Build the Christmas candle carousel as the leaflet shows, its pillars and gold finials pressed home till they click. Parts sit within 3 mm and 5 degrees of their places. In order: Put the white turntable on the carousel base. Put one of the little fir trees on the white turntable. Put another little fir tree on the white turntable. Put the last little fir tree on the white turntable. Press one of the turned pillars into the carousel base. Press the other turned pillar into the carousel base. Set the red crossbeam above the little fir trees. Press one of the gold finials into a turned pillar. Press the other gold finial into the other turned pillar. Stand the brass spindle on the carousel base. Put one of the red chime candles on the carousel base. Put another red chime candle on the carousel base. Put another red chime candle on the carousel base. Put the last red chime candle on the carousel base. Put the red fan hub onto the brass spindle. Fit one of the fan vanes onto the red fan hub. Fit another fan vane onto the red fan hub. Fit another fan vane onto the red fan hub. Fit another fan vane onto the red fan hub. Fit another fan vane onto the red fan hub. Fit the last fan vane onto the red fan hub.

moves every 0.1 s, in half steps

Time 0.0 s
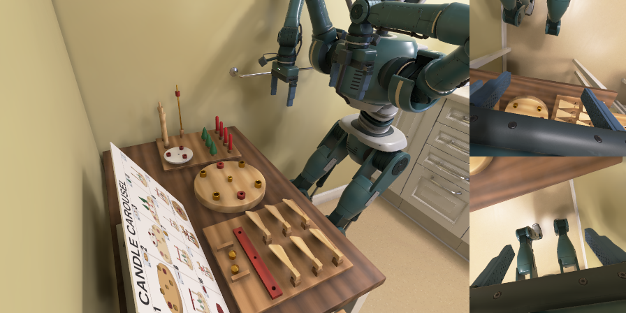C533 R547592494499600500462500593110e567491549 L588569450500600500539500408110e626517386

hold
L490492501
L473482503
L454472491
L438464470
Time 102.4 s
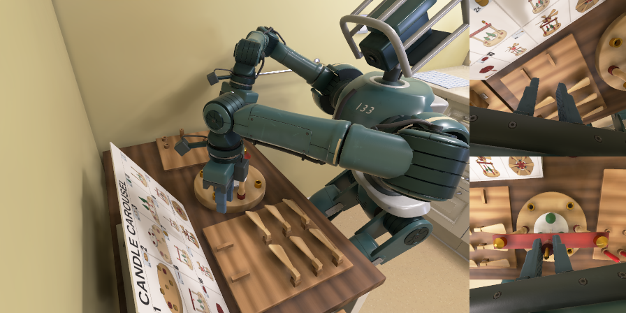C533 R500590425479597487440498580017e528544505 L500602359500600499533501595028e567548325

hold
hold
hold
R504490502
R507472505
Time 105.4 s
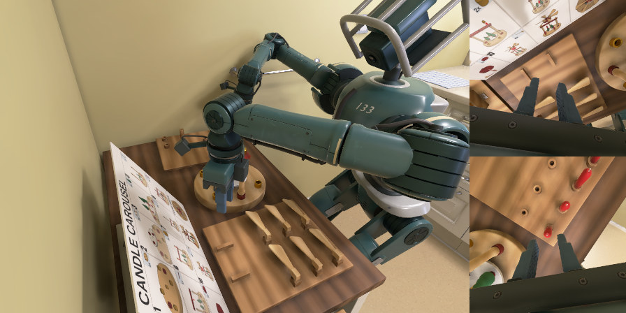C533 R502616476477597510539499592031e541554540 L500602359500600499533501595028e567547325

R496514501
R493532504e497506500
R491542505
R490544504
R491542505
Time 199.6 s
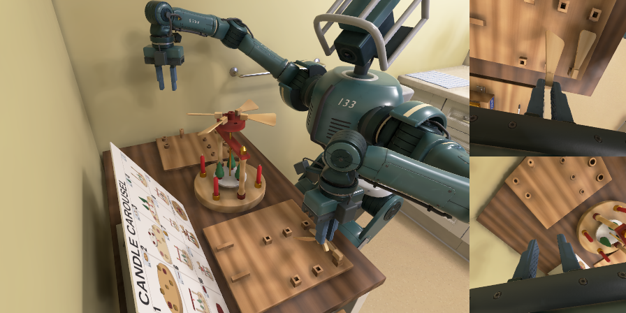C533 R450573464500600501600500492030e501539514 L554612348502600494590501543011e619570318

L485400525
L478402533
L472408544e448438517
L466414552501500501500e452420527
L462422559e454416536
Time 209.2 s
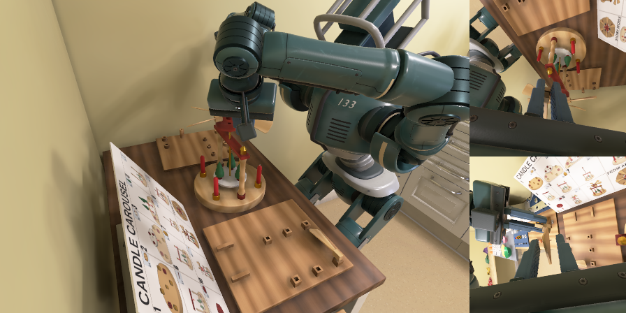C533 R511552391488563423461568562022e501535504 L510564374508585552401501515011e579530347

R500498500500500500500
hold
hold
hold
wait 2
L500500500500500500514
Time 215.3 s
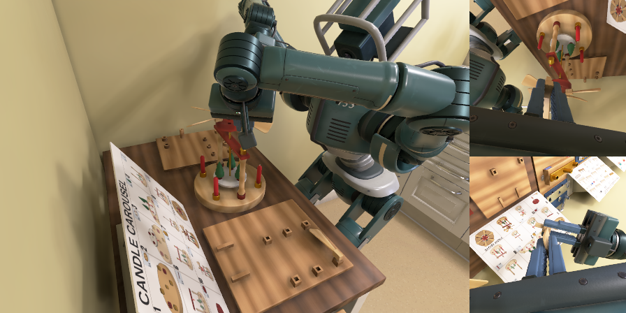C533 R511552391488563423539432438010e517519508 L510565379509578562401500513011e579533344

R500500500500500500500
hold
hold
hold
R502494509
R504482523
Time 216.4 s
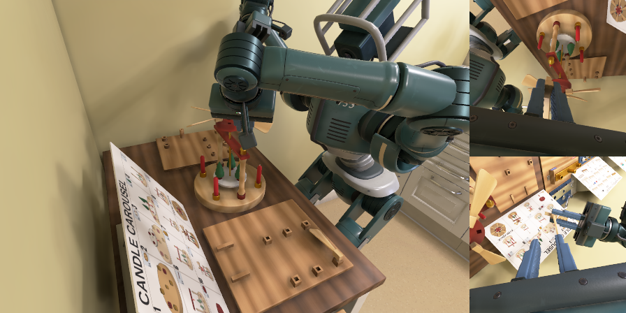C533 R508544408489567427538435434024e518521520 L510565379508578562401500513011e579533344

R439510582526500493500
R432518583530500492500 L497496508497500500500
R429522580532498493500 L496488525494500500500
R428524581533498495500 L493486549486498502500
R428526578533498495500e492508497 L488492573474494504500e496456552
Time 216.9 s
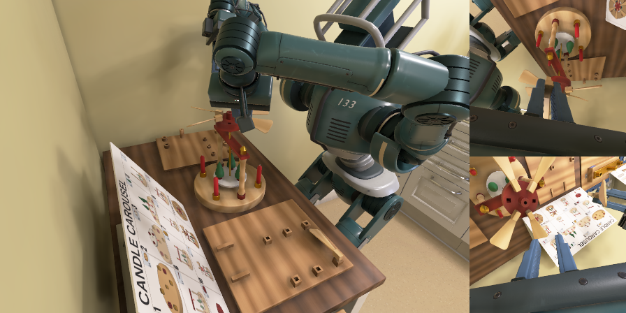C533 R490548430495585448536453419024e514527525 L509563387507583556401500512011e578530347

R426526580533496495500e492504491 L486498586467492505500e492450569
R425526578534496496500 L487502593466494504500e487452579
R425530575533496497500 L484506595466494504500
R427530577534494499500 L484508595463492504500
R427532577534494499500 L485510594463492504500
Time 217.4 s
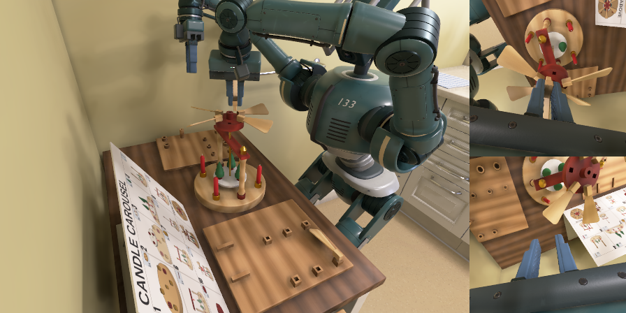C533 R470556451500597476539478411024e510529522 L504564412502597525400500505011e574518370

R427534577534494499500 L485514594464492502500
R430536571533492500500 L487522587467492503500
R437538565528492501500 L489530577472494501500e469514585
R451538550520496501500 L493534558479496500500e468524548
R467538529511498501500 L496538531e475520514
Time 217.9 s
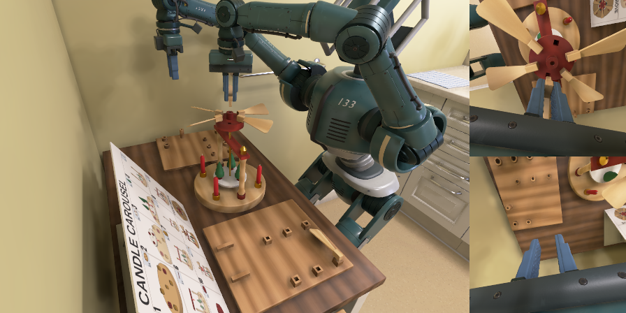C533 R454565467501600499544498410024e505533517 L500571432500600499400500499011e565519394

R484526512 L498530510
R496512504 L501514501500500500500
hold
hold
hold
L499502499
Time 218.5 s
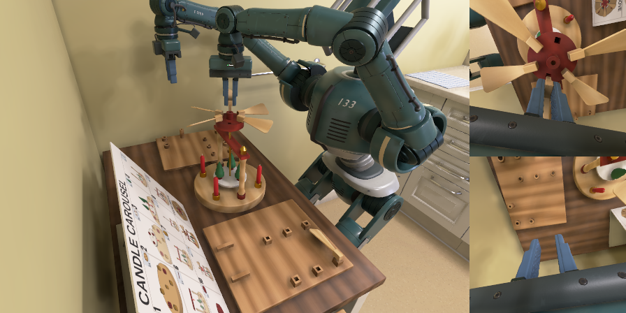C533 R453568468501600500544499410024e505534517 L500574432500600499400500499011e564520394

L499506499
L500510500
L500510500
L500510500
L500508500
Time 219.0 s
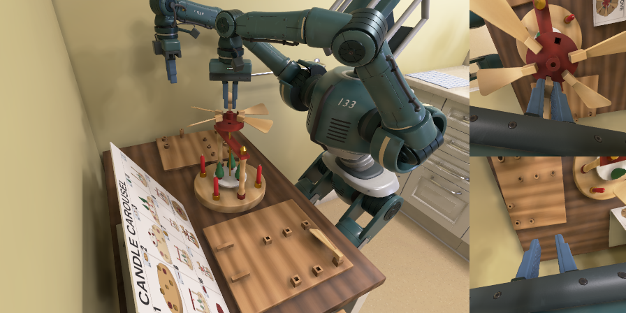C533 R453568468500600500544499410024e505534517 L500576432500600499400500499011e564521393

L500506500
L500506500
L500508500
L500510500
L500510500
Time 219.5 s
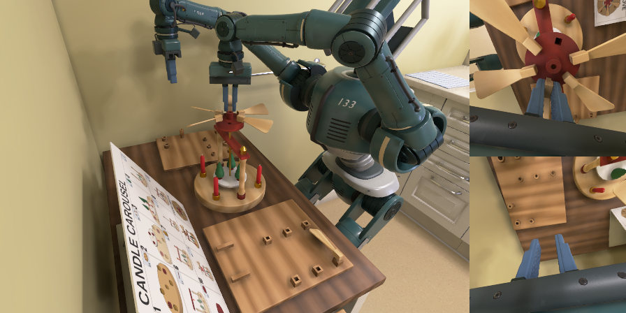C533 R453568468500600500544499410024e505534517 L500578432500600499400500499011e564521393

L500510500
L501508499
L501508499
hold
L499502501
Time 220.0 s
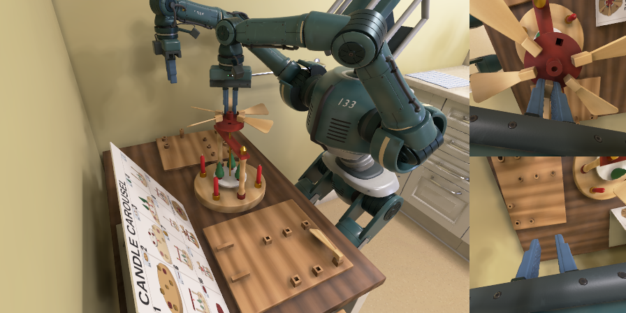C533 R453568468500600500544499410024e505534517 L501580432500600499400500499011e563521393

hold
L500500500
hold
L500500500500500500510
hold
hold
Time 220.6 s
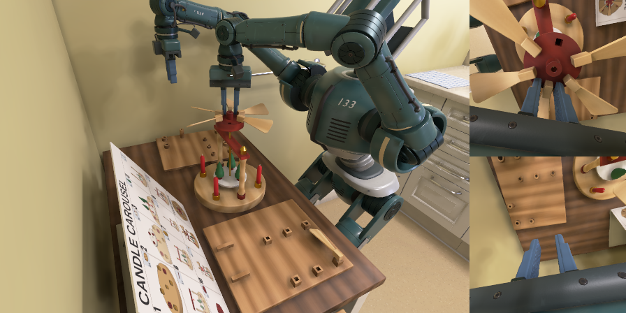C533 R453568468500600500544499410024e505534517 L500580432500600499400500499021e563521393

hold
L500488500
L500470500
L508458490500504500500
L523458474500508500500
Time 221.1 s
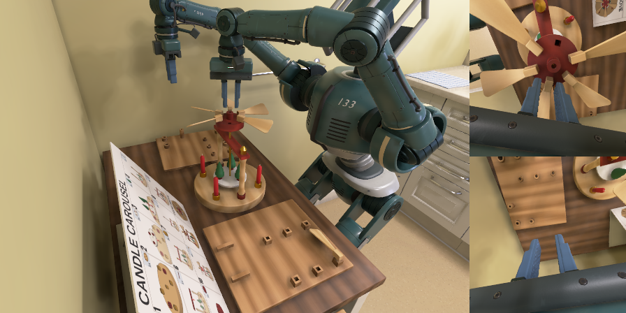C533 R453568468500600500544499410024e505534517 L502574431500600499400500501021e564520393

L535466458500516500504
L541480450501528501500
L542490448500536500500
L541496450500538500500
L539498451500536500500
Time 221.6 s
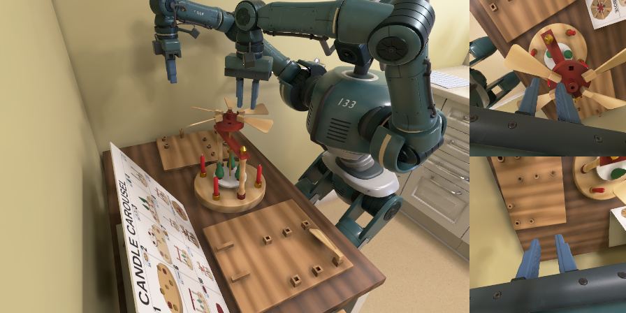C533 R453568468500600500544499410024e505534517 L513570418499600500404499530025e574515378

L539500451501536499500
L541500453500538497500
L539502454499538499500
L539502454500536500500e535506449
L539502451501536499500e535508449
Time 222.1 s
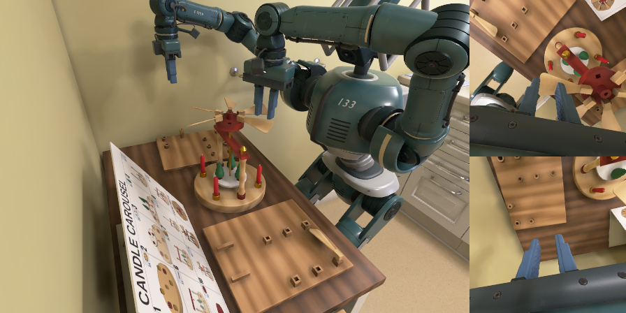C533 R453568468500600500544499410024e505534517 L524570405500600500420500561025e583516362

L539502451501536499500
L539504454500536500500
L539504454499538499500
L538504452499538499500
L539506451500536497500
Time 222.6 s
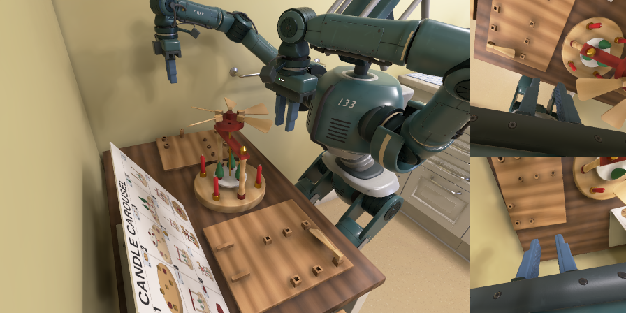C533 R453568468500600500544499410024e505534517 L535571393501600500446500584025e593521348

L539508451501536499500
L539508454500536500500
L539510454499536499500
L538514455499538499500e537528464
L536518454499538499500e539532465
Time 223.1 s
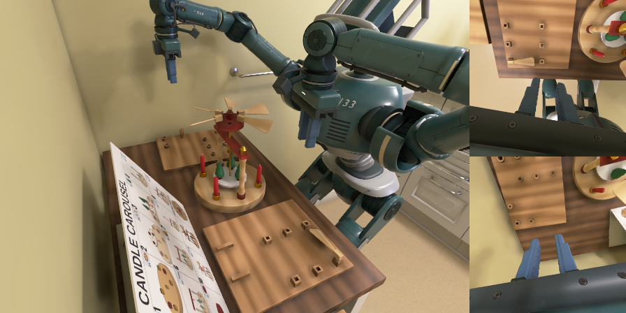C533 R453568468500600500544499410024e505534517 L546575380502600500479500598025e603530336

L535522455500536497500e537536467
L535524455500536497500
L535528458500536500500
L533532459500536500500
L532536461499536499500
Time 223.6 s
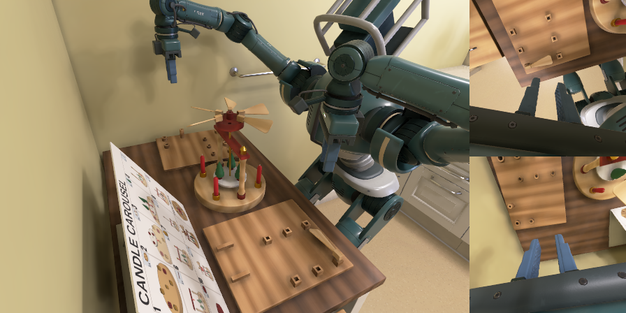C533 R453568468500600500544499410024e505534517 L556582369503600500514500599025e613541328

L529538463499538499500
L529542466499538499500
L526546469499536499500
L523548471499536499500
L520550474499536499500
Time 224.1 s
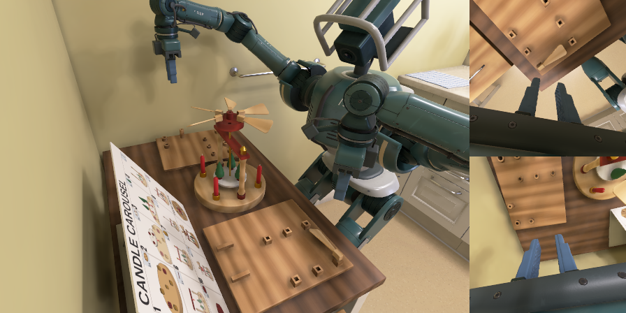C533 R453568468500600500544499410024e505534517 L563595360504600498547500588025e622554322

L518552475499536499500e530534492
L517554480500538500500
L514556482500538500500
L511558485499536499500
L508560488499536499500
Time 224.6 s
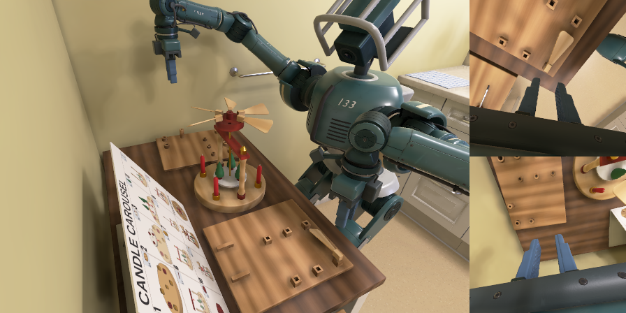C533 R453568468500600500544499410024e505534517 L567610356504600496575500566025e629564320

L508560490499538499500
L508564490500534500500
L506572492500530500500
L503568494500522500500
L501554499500512500500
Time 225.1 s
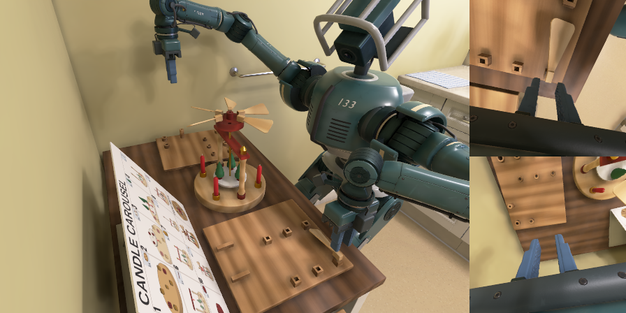C533 R453568468500600500544499410024e505534517 L568628354503600496590499544025e632571320

L500534500
L500514500
hold
hold
L503512500
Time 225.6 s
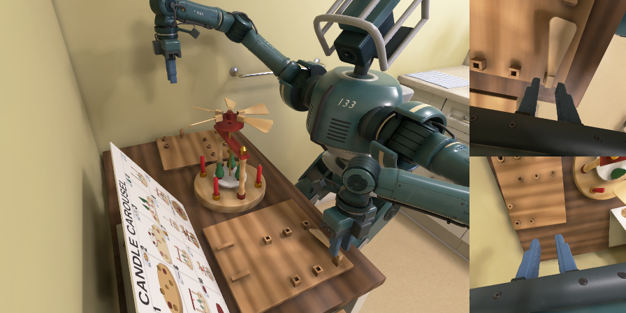C533 R453568468500600500544499410024e505534517 L568631354503600495590499543025e632572320

L507526499497500500500
L506530497e499498501
L501526499e497498500
L499514499
L501506499
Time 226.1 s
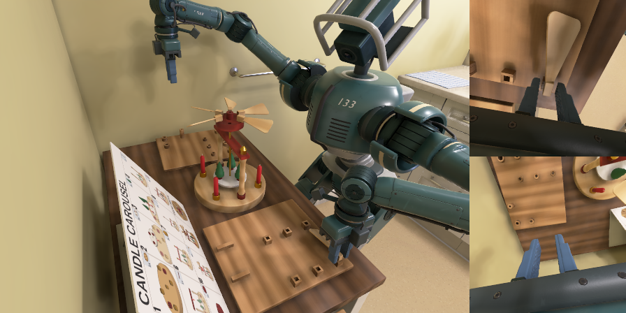C533 R453568468500600500544500410024e505534517 L569637353503600494590500543025e632573320

hold
L501500501500500500482
hold
hold
hold
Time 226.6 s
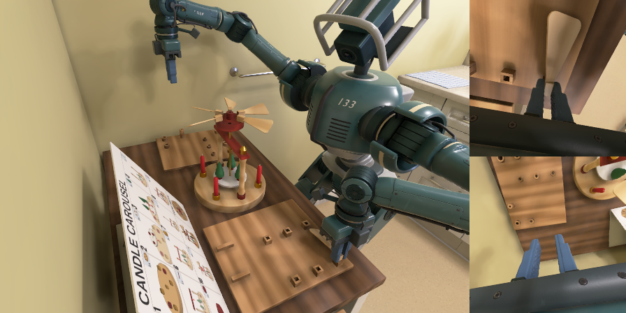C533 R453568468500600500544499410024e505534517 L569637354503600494590500543011e632573320

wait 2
L500498500
L500484500
L499466501
L493454507500494500500
L484450515501488499500
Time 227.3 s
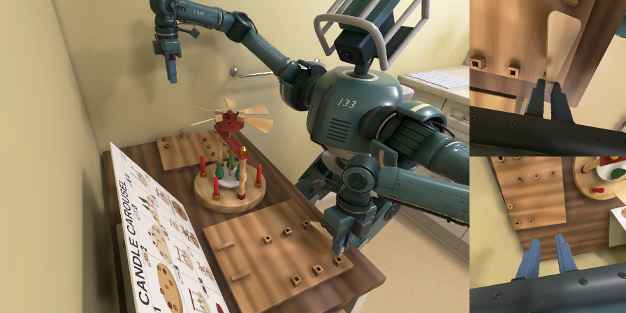C533 R453568468500600500544500410024e505534517 L568630354503600495589500546011e632572320

L478454523501478499500
L473458527500468500500
L473462527501464501500
L472466525501464501500e463460504
L473470527501462501500e460462506
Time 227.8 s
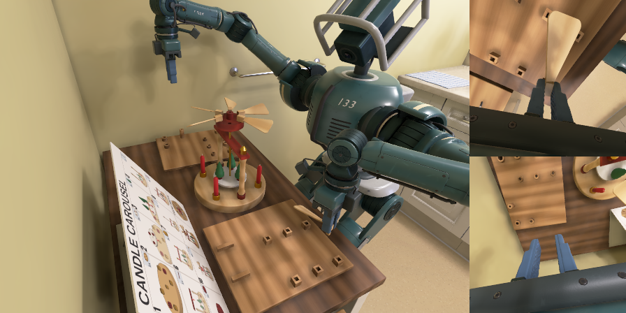C533 R453568468500600500544500410024e505534517 L561619361504600496571500571011e621562320

L472470528501462501500e461464508
L472472528501464501500e460470509
L472472528500464500500e458470511
L472472528500462500500e461472511
L472470528501462501500e467470514
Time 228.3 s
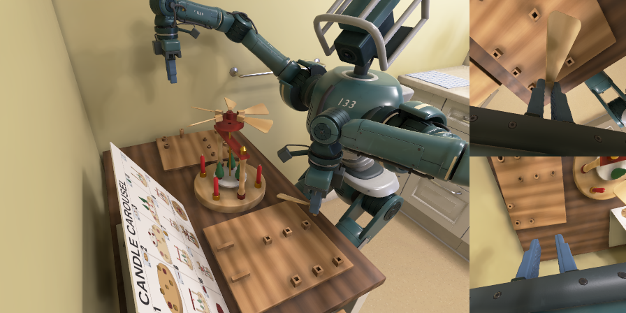C533 R453568468500600500544500410024e505534517 L553611369505600498541500591011e609553322

L472470528501462501500e468468515
L470472527500464503500
L470474527500464503500
L470472530501462501500
L470472530500462500500
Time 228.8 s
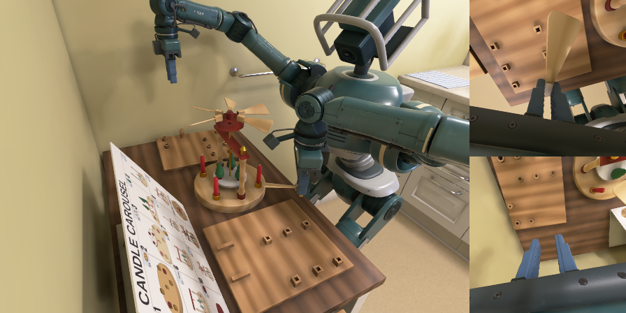C533 R453568468500600500544500410024e505534517 L545603376504600499507500600011e600545327

L472474528500464500500
L472474528501464501500
L470472530500464503500e474468528
L469472528499462501500e474466531
L470474530500462500500e474470531
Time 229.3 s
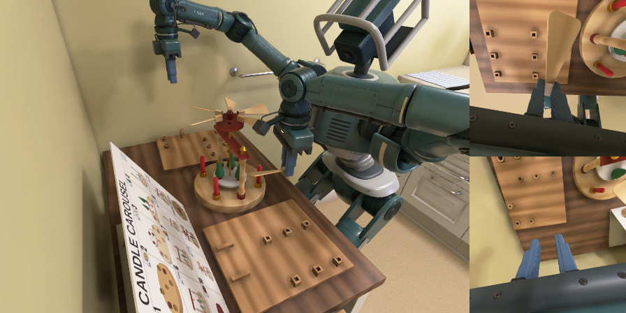C533 R453568468500600500544500410024e505534517 L537596384503600500472501596011e592537334

L470474530501464501500
L469474528500464503500
L469474528499464501500
L470474530500462500500
L470474530500462500500
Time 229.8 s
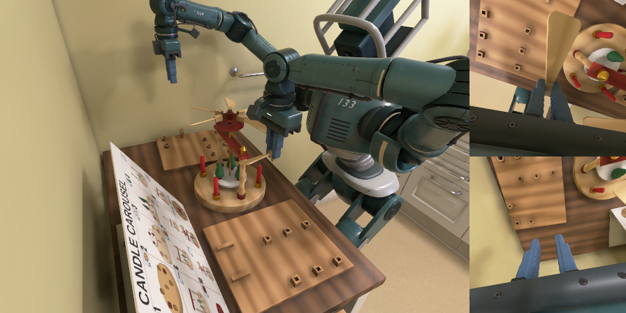C533 R453568468500600500544500410024e505534517 L528589391502600500440501580011e585530343

L472474528500464503500
L470476527500464503500
L469476528500462500500
L467476529500462500500
L469474531499464501500
